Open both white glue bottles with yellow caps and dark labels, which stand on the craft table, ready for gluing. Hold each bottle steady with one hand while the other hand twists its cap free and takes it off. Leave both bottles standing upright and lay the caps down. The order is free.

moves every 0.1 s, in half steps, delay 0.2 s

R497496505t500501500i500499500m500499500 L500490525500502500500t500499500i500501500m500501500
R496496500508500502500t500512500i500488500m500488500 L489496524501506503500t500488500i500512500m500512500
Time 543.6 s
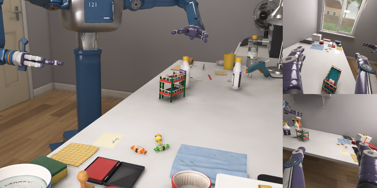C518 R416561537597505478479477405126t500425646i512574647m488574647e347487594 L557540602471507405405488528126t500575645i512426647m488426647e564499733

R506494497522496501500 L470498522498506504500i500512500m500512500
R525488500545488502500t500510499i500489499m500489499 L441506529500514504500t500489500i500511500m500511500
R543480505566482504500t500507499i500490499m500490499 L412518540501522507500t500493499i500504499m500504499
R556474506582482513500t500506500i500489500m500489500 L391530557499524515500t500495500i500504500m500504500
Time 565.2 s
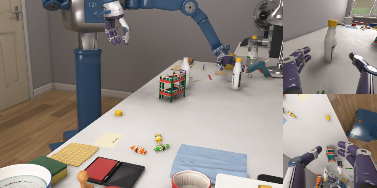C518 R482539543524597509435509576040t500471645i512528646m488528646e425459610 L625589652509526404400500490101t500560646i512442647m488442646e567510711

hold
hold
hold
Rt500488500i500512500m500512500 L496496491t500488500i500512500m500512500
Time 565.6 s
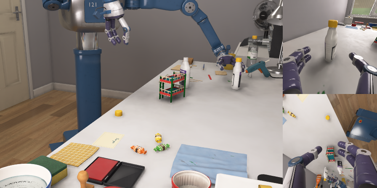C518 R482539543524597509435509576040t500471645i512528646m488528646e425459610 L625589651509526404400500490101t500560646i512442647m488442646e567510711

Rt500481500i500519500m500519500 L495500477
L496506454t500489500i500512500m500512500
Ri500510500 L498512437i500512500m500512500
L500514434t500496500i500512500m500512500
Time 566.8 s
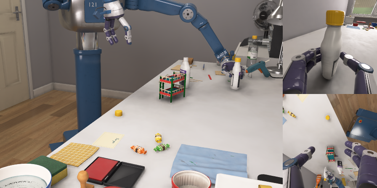C518 R482539543524597509435509576078t500452645i512547647m488547646e425459610 L626593633509526404400500490040t500532646i512476647m488474647e565517696

Lt500485495i500517495m500519495
Lt500477492i500521492m500522493
Li500518493m500519494
L495492504t500475491i500519493m500519493
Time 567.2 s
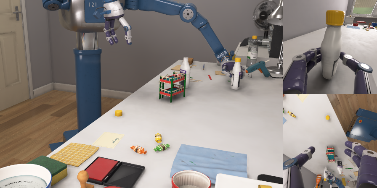C518 R482539543524597509435509576078t500452645i512547647m488547646e425459610 L626593633509526404400500490037t500532646i512478647m488477646e565517696

L497482505m500519494
L499466502t500475492
L499440486
L498420462
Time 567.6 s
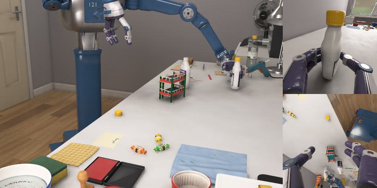C518 R482539543524597509435509576078t500452645i512547647m488547646e425459610 L626591633509526404400500490037t500532645i512479646m488477646e566514697

L498420426501504498500
L494434394504508497500
L480450375504512497500
L460458373504516497500
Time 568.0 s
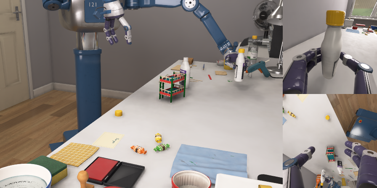C518 R481539544524597509435509576078t500452645i512547647m488547646e425459610 L626578618507527404400501493037t500532645i512479646m488477646e566504695

L438466379503518495500
L422470389503518495500
L407476399505520496500
L400482408506520494500
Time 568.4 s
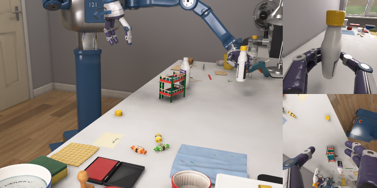C518 R482539543524597509435509576078t500452645i512547647m488547646e425459610 L615572591495529404400503506037t500532645i512479646m488477646e562501679

L391488415506522494500
L387488420506524494500
L381490426506526494500
L378492431506526494500
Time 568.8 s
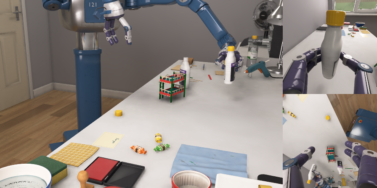C518 R482539543524597509435509576078t500452645i512547647m488547646e425459610 L594570571481533407403506522037t500532645i512479646m488477646e555496667

L379494438505524496500
L378496440505524496500
L373496444506526494500
L368496453506526494500
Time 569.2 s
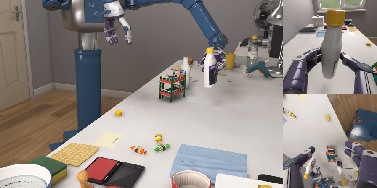C518 R482539543524597509435509576078t500452645i512547647m488547646e425459610 L568570556466537414409508540037t500532645i512479646m488477646e546492655

L366496465503524495500
L359496478503524495500
L359498500505522496500
L359500520505522496500
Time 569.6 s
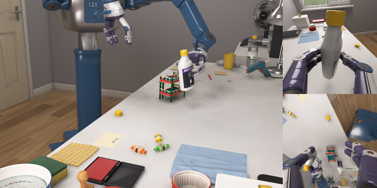C518 R482539543524597509435509576078t500452645i512547647m488547646e425459610 L541571547453542422417510555037t500532645i512479646m488477646e534488646

L363504534504520497500
L364504535502520496500
L366502515502516496500
L377498492503514499500
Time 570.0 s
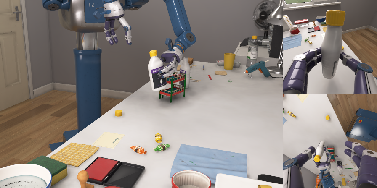C518 R482539543524597509435509576078t500452645i512547647m488547646e425459610 L512572551444546431426511567037t500532645i512479646m488477646e522479641

L405496482502510501500
L442496484500506500500
L473496494500504500500
hold
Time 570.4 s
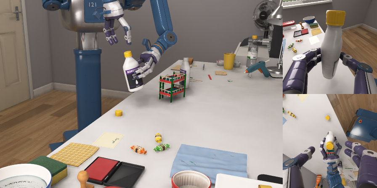C518 R481539543524597509435509576078t500452645i512547647m488547646e425459610 L492573548440548436431511572037t500532645i512479646m488477646e508478636

hold
hold
R500506509t500507500i500494500m500494500
R503514511t500513500i500488500m500488500
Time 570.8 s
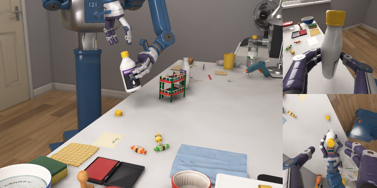C518 R482539543524597509435509576078t500452645i512547647m488547646e425459610 L492573548440548436432511573037t500532645i512479646m488477646e508479635

R507528513501500503500i500488500m500488500
R509540516t500512500i500488500m500488500
R509544516t500511500i500488500m500488500
R507536513t500512500i500488500m500488500
